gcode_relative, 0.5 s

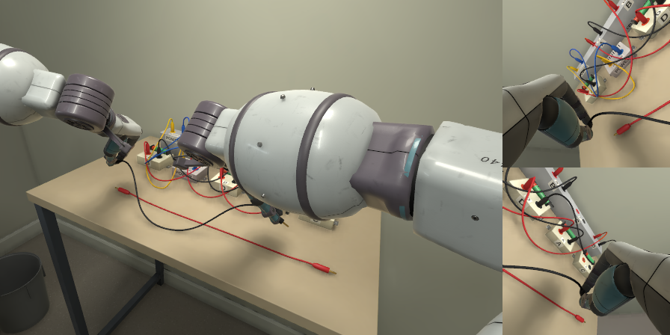R 749 -203 111, 3 -47 -88, 99 -10 9, 0, tips 19 46 153, 24 71 155, 9 54 81. L 747 247 107, 5 45 -89, -99 -9 -9, 0, tips 19 -46 153, 24 -72 156, 9 -54 81. Base. Camera 260 -314 483, 82 30 -48, 40 -91 11

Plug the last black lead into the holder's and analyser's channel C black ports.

T1 G91 G1 X46.1 Y-33.9 Z45.6 A22.0 B0.0 C0.8 S0.0
T1 M100 (thumb) 0.0 5.2 -2.1
T1 M100 (index) 2.1 -6.4 -2.3
T1 M100 (middle) 0.0 0.2 -1.2
T2 G91 G1 X33.9 Y-121.6 Z46.8 A-22.0 B0.6 C-0.6 S0.0
T2 M100 (thumb) 1.2 -7.7 -3.0
T2 M100 (index) 1.7 6.2 -2.4
T2 M100 (middle) 0.0 -1.0 -0.3
